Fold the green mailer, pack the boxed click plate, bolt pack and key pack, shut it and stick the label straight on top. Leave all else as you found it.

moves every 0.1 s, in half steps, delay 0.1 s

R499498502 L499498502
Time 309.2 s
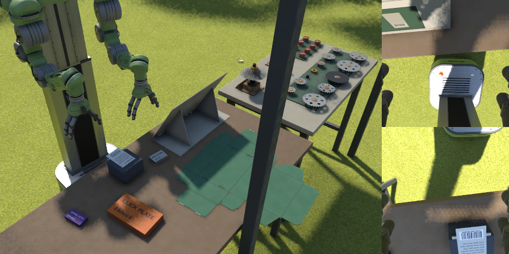C539 R385756568500600500572500569126t518426647i518574647m482574647r482426647e337721621 L447764614500600500428500431126t518574647i518426647m482426647r482574647e411723679

B500500506
B501500520
L499500502 B502500536
B503500541
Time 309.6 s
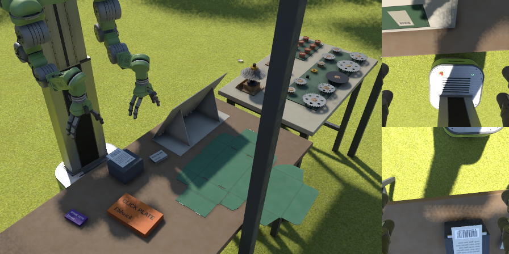C539 R389755569500600500570500572126t518426647i518574647m482574647r482426647e338721621 L449764618500600500431500428126t518574647i518426647m482426647r482574647e411723681

B502500532
R499500502
hold
hold
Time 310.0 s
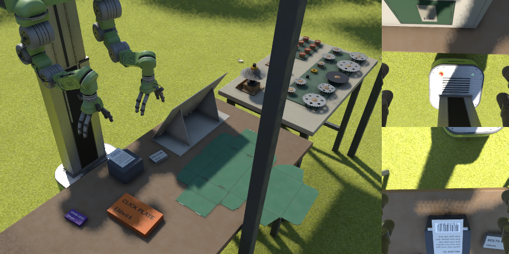C539 R398756572500600500564500577126t518426647i518574647m482574647r482426647e344721619 L455765625500600500436500423126t518574647i518426647m482426647r482574647e411723685

hold
hold
hold
R486514480493498508500t500501500i500499500m500499500r500501500 L519502506501502490500t500499500i500501500m500501500r500499500
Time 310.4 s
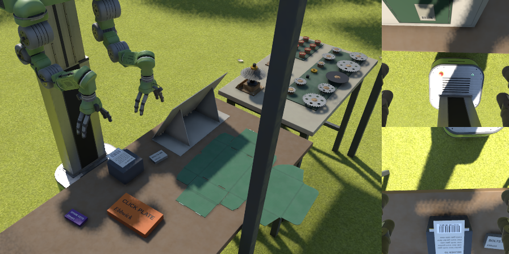C539 R397756572500600500564500577126t518426647i518574647m482574647r482426647e344721619 L454764624500600500436500423126t518574647i518426647m482426647r482574647e411723685

R469530456484496516500t500504501i500494502m500494502r500506502 L538504513503506478500t500496501i500507502m500507502r500493502
R448544428476494526500t500516505i500476506m500476506r500524506 L559502520505508466500t500484504i500524506m500524506r500476506
R436550409470492532500t500504500i500497500m500497500r500503500 L574496525507510454500t500496500i500504500m500504500r500496500
R427552391464488538500t500500498i500501497m500501497r500499497 L588486528508512444500t500499499i500499498m500499498r500501498
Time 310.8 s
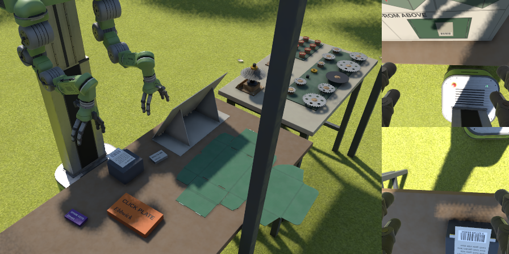C539 R390762560487598488561517578110t518435650i518561650m482561650r482439650e344724618 L464765627517598502434513426110t518565649i518439650m482439650r482561650e411724686

R427548380460482543500t500496497i500507496m500507496r500493496 L593474529508516439500t500499500i500502500m500502500r500498500
R433538378458478543500t500501499i500501498m500501498r500499498 L590458526508516437500t500502499i500496498m500496498r500504498
R441530381459474541500t500507501i500491502m500491502r500509502 L586446527511516436500t500497498i500500498m500500498r500500498
R454518387461470540500t500504500i500499500m500499500r500501500 L576430524511516436500t500498499
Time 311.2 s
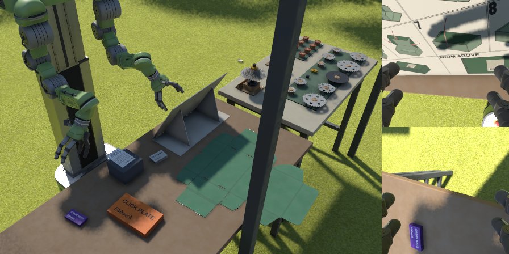C539 R374772532461582457537556574113t518435647i518564647m482564647r482436647e346735615 L486757633560580504441549436114t518566647i518436648m482436648r482564648e407731691

R465512391463466540500t500506500i500494501m500494501r500506501e501522492 L566420522511516436500t500495499i500502499m500502499r500498499
R480504396466462539500t500515502i500479502m500479502r500521502 L555410519511514436500t500497501i500504501m500504501r500496501
R493502401469460536500t500501499i500499499m500499499r500501499 L545404515513514437500t500487501i500518502m500518502r500482502
R509496406469456534500t500498499 L537394510513516437500t500497500i500504500m500504500r500496500
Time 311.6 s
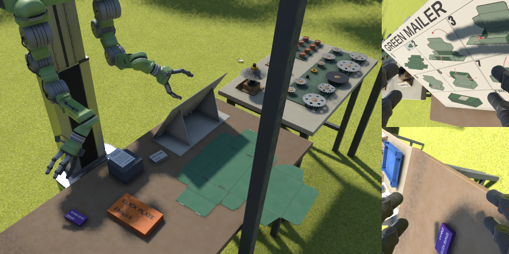C539 R369773509456558431501577564088t518447648i518550649m482550649r482450649e347739612 L499738637589546502462575446101t518559648i518442648m482442648r482558648e403734697

R519494413472452533500t500503499i500495499m500495499r500505499 L525390506512518439500t500494501i500511501m500511501r500489501
R532490424474450533500t500499499i500502498m500502498r500498498 L511388504512518439500t500506499i500496498m500496498r500504498
R542490432476450532500t500504500i500496500m500496500r500504500 L499388502514516439500t500500499i500500499m500500499r500500499
R554490440478448533500t500515499i500483499m500483499r500517499 L491388497515516442500t500499499
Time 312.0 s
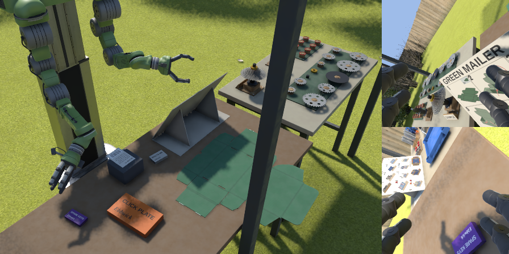C539 R375771492472535411463582544093t518444647i518554647m482554647r482446647e348742610 L503715637600506493491590457096t518557647i518446647m482446647r482554647e399737702

R562488447478446533500t500503500i500499500m500499500r500501500 L482390490515518444500t500490500i500512500m500512500r500488500
R570486460480444535500t500502500i500497500m500497500r500503500 L474394485517520444500t500497500i500501500m500501500r500499500
R575484471480444535500t500496500i500506499m500506499r500494499 L464400482519520445500t500492500i500509500m500509500r500491500
R580482481480442535500 L456410479520520448500t500484499i500521498m500521498r500479498
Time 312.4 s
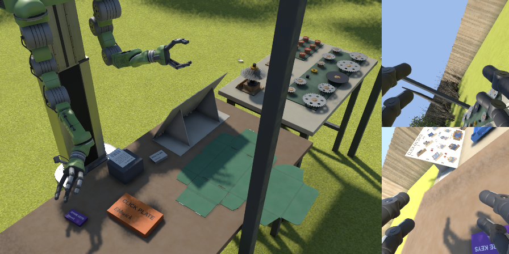C539 R390768482501518402433573513081t518450647i518548647m482548647r482452647e348744608 L498692634593471478521592468083t518550647i518451647m482451647r482549647e397739705

R582480490479442537500t500501499i500500499m500500499r500500499 L452418473520520448500t500498500i500501500m500501500r500499500
R582478502476444538500t500503500i500496500m500496500r500504500 L448430468523520451500t500502500i500498500m500498500r500502500
R583478511474444540500t500509500i500487500m500487500r500513500 L446440465524522453500t500502500i500494500m500494500r500506500
R581476521473444542500t500502500i500497500m500497500r500503500 L446452461525522456500t500500499i500497500m500497500r500504500
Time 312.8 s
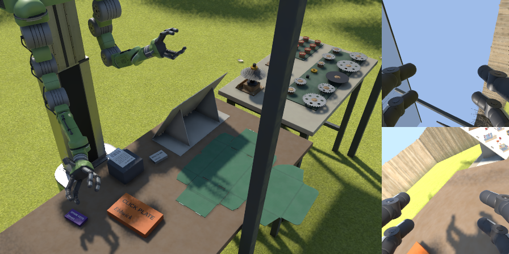C539 R406765481531509405419555479078t518452647i518547647m482547647r482453647e348744606 L489678628577449462545586476073t518546647i518457647m482457647r482543647e396741706

R578472531469444542500t500510499i500486499m500486499r500514499 L446464459529522457500t500499500i500500499m500500499r500500499
R573470541466444543500t500499500i500502500m500502500r500498500 L450480456532522460500t500499500
R568468548462444544500t500502500i500495500m500495500r500505500 L454494455536522463500t500497500i500503500m500503500r500498500
R562468555457444545500i500504500m500504500r500496500 L460506457537520466500t500495500i500506500m500506500r500494500
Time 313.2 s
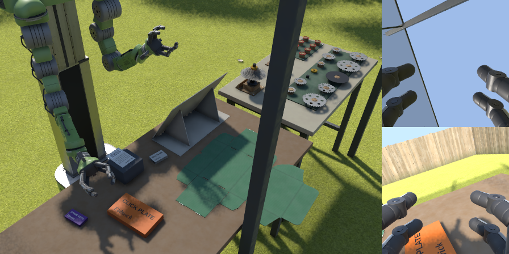C539 R422759488563504422423521439064t518459646i518538646m482538646r482462646e347747605 L478672618554441440565574485071t518544647i518457646m482457646r482543646e397747704

R554468558453446545500t500503500i500499500m500499500r500501500 L465518459540520469500t500488498i500517498m500517498r500483498
R542468563449448546500t500503500i500496500m500496500r500504500 L473530461542520474500t500497500i500502500m500502500r500497500
R534470568444448547500t500508499i500487498m500487498r500513498 L482544465544518477500t500491499i500512499m500512499r500488499
R524474572440448547500t500501500i500499500m500499500r500501500 L493556472547516480500t500501501i500496501m500496501r500504501
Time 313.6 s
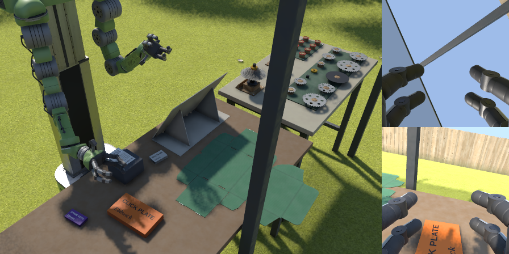C539 R433754500585507448451474417060t518461646i518537647m482537647r482463647e347747603 L471677608533452419577563495054t518536646i518466646m482466646r482534646e401752701

R516476571436448546500t500510499i500488498m500488498r500512498 L503568480548514482500t500499501i500499501m500499501r500501501
R505478567432448545500t500501501i500503501m500503501r500497501 L514576490551512488500
R493480563428448545500 L525584500554508491500i500499500m500499500r500501500
R482484559426450545500 L535588514555504493500
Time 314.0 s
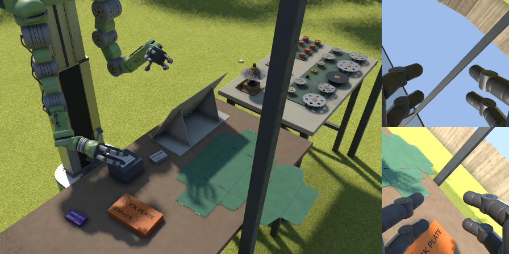C539 R436750515595519474495429430047t518467646i518530646m482530646r482470646e346747602 L472693604521480404584554507053t518535647i518466647m482466647r482534647e405751698

R473486556423450546500t500499500 L542594527556502496500
R462488550423448546500 L549596544559500501500
R452490543421448547500 L556594559558496503500
R442490533421448547500 L563592576560492503500
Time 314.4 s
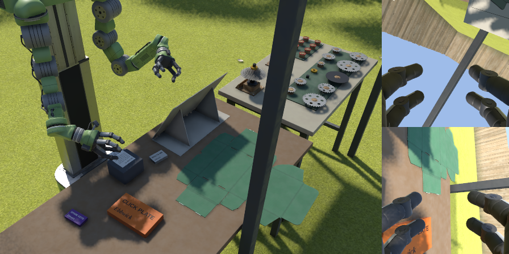C539 R428748527590543492543410490052t518465647i518534647m482534647r482466647e346745600 L483716612521523405585544529053t518534647i518466647m482466647r482534647e413748696

R434490526422448550500 L566590592561490506500
R423488516421448552500 L568584612561486506500
R417486508423450552500 L566576624561482508500
R415482501430454550500 L561564632556482508500
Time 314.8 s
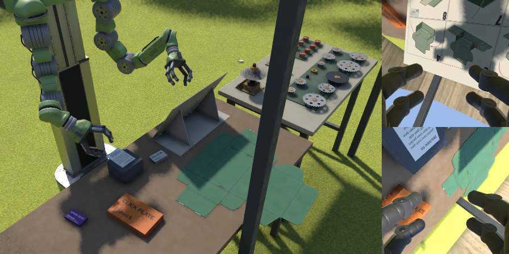C539 R413747530573568490562442552053t518465647i518534647m482534647r482466647e345743600 L497735634527560425579531553053t518534647i518466646m482466646r482534647e421744697

R418480498440458547500 L552548627552482507500
R432482496455468540500 L537534608542484506500
R447484495466476531500 L526522580530488504500
R470490496482488517500 L512510544516492501500
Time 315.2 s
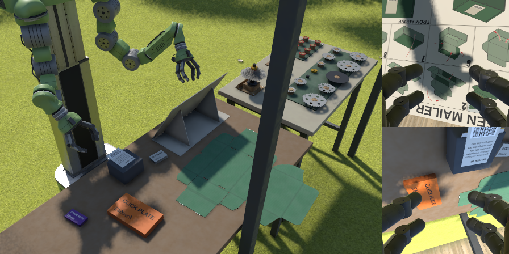C539 R400745529557580480558479579053t518465647i518534647m482534647r482466647e345742599 L505743655530579447572518567053t518534647i518466646m482466646r482534646e426741698

hold
R497498501499500502500
L498498499
hold
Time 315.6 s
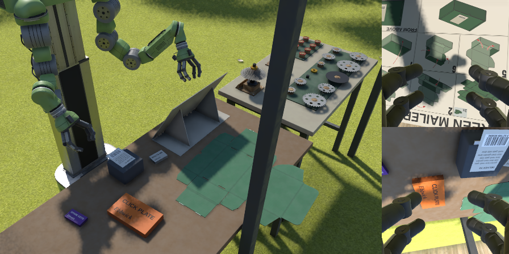C539 R397744528553582478556486582053t518465647i518534647m482534647r482466647e345741599 L507744659531582451570514570053t518534647i518466646m482466646r482534646e427740698

hold
hold
hold
R497498503 L497498501
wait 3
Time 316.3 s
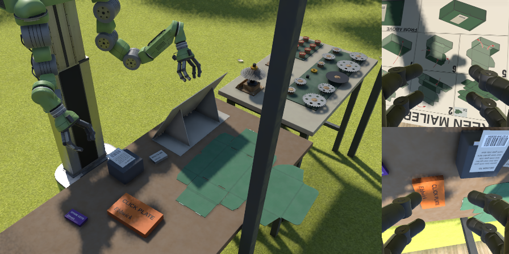C539 R397744529553582478556486582053t518465647i518534647m482534647r482466647e345741600 L506744659531581451570515569053t518534647i518466646m482466646r482534646e427740698

R547500522510518508500 L484478547501502496500
R595502543520538517500 L471456592503502491500
R622502558525548521500 L469450612504502489500
R622500558525548521500t500501500 L474460601503502491500
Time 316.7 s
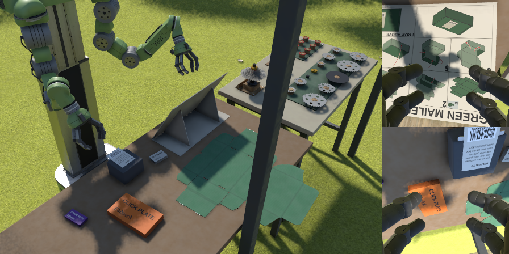C539 R413745535540589477573484566053t518465647i518534647m482534647r482466647e354737600 L502737673535580452572509569053t518534647i518466646m482466646r482534646e423738703

R622502556525548521500 L485476563
R619500553525550519500 L494490523503502499500
R613490553526550515500
R602474554530550512500
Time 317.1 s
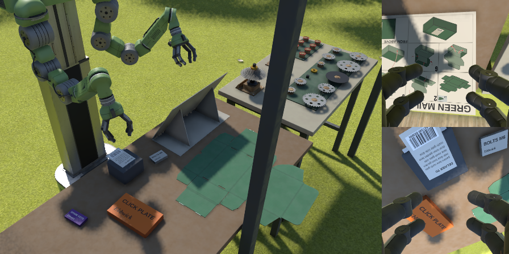C539 R434745545521596482591487538052t518466647i518534647m482534647r482466647e368728598 L501734681537580453573507568053t518534647i518466646m482466646r482534646e421736705

R588450557532550506500
R576430562534550501500
R569420564534550499500
R567420563536552500500e543382491 Le502502501
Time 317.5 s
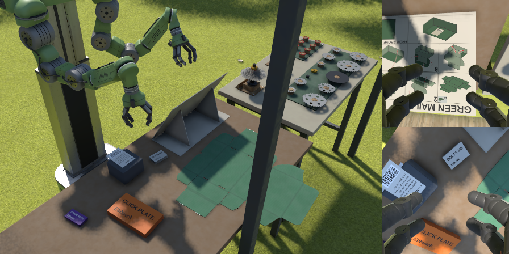C539 R454733560513599501599487496052t518466647i518534647m482534647r482466647e386701596 L501734681536580453573507568053t518534647i518466646m482466646r482534646e421736705

R568422561536552500500
R566428556534548499500
R541456535522532499500e528460493
R513480513
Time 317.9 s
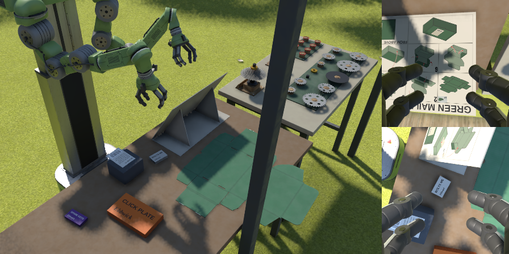C539 R467719571515597517593492465052t518466647i518534647m482534647r482466647e392684595 L501734681536580453573507568053t518534647i518466646m482466646r482534646e421736705

hold
hold
R494502498501500498500
hold
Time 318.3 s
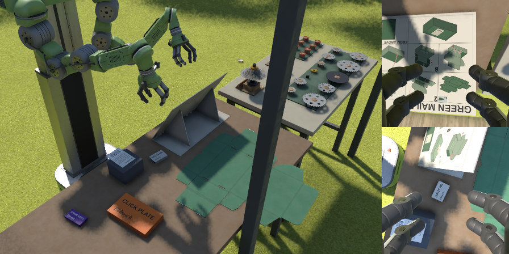C539 R467718571516597518592492462052t518466647i518534647m482534647r482466647e393683595 L501734681536580453573507568053t518534647i518466646m482466646r482534646e422736705

R498500499 B503502500
B511507500
B523516500
B534524500
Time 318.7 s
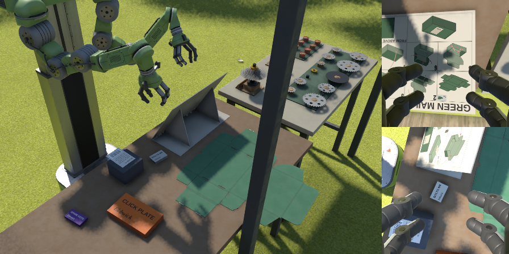C539 R469718571517597518592491462052t518466647i518534647m482534647r482466647e395684595 L503733681537580453573507568053t518534647i518466646m482466646r482534646e424736704

B543530500
B548533501
B549534501
B547532500
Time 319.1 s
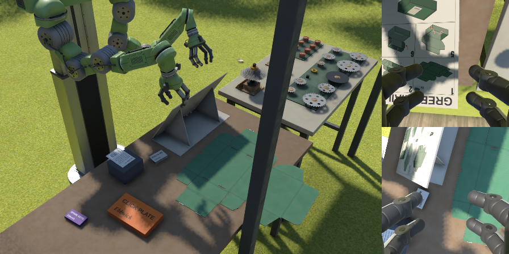C539 R493719569516597518592492462052t518466647i518534647m482534647r482466647e415684593 L526735679536581453573507568053t518534647i518466646m482466646r482534646e443736703

B540527500
B531521500
B520514500
hold
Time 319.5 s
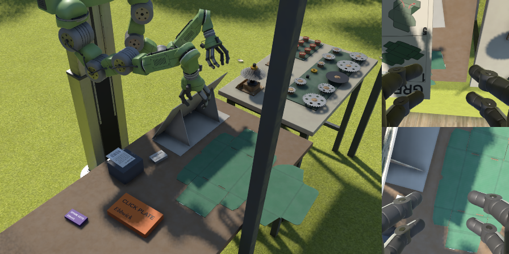C539 R513719567516597518592492462052t518466647i518534647m482534647r482466647e437684591 L546735677536581453573507568053t518534647i518466646m482466646r482534646e465736701

hold
hold
hold
hold
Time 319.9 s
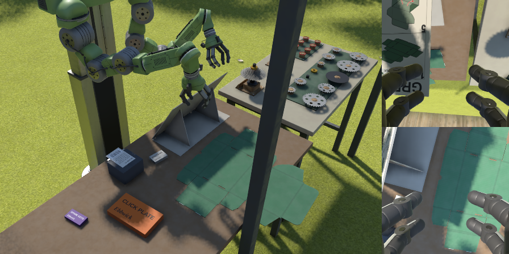C539 R511718567517597518592491462052t518466647i518534647m482534647r482466647e437684591 L544734677537580453573507568053t518534647i518466646m482466646r482534646e466736701

hold
hold
hold
hold
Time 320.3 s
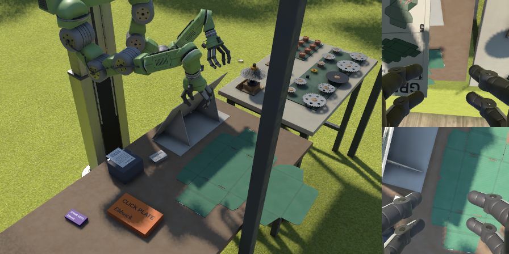C539 R513719567516597518592492462052t518466647i518534647m482534647r482466647e438684591 L546735677536581453573507568053t518534647i518466646m482466646r482534646e466736701

hold
R496498507502502501500
R509500541516510510500e518488502
R520502579532520519500i500499500m500499500r500501500e532480505
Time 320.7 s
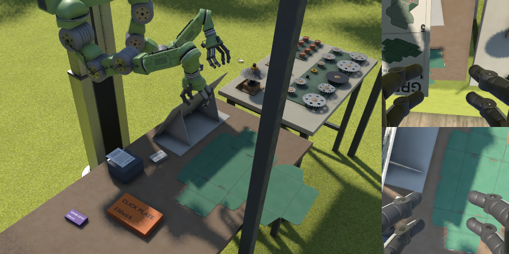C539 R512718568516597519592493461052t518466647i518534647m482534647r482466647e438683591 L545734677537580453573507568053t518534647i518466646m482466646r482534646e466736701

R524506597541526522500e533484507
R523512601543526523500e529498508
R519518599544526519500e523518506
R515522598545526517500e516534508
